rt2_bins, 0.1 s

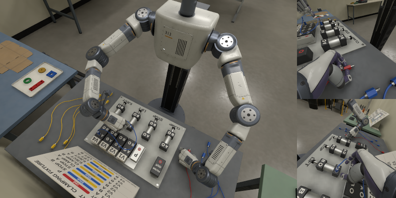R 543 -73 118, -34 1 -94, 3 100 0, 21, tips 15 22 124, 15 72 125, 7 43 74, -10 40 66, -21 39 60. L 466 310 -10, -50 5 -87, 9 100 0, 2, tips 18 -33 106, 19 -57 107, 6 -44 70, -10 -40 62, -21 -40 56. Base. Camera 814 211 897, -51 -26 -82, -50 87 3

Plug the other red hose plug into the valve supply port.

0 129 128 132 128 128 128 200 128 128 128 128 128 128 128 128 128 128 128 128 128 128 128 129 129 134 128 125 128 255 127 131 130 127 126 130 128 128 128 128 128 127 128 128 127 128 128 128
